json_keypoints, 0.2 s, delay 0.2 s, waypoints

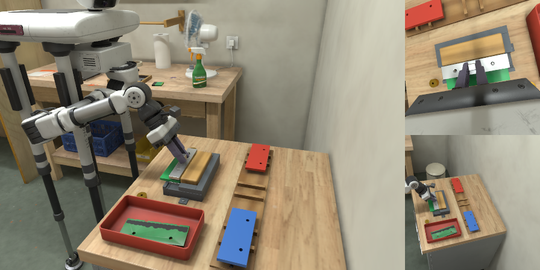R 620 -286 73, 56 4 -83, 3 -100 -2, 15. Base. Camera 923 -956 522, -30 84 -46, 94 33 -2
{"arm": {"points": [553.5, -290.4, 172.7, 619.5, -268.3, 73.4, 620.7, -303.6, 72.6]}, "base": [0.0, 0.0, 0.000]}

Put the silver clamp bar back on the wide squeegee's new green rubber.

{"arm": {"points": [553.5, -290.5, 165.2, 619.7, -271.9, 65.9, 620.7, -300.1, 65.2]}}
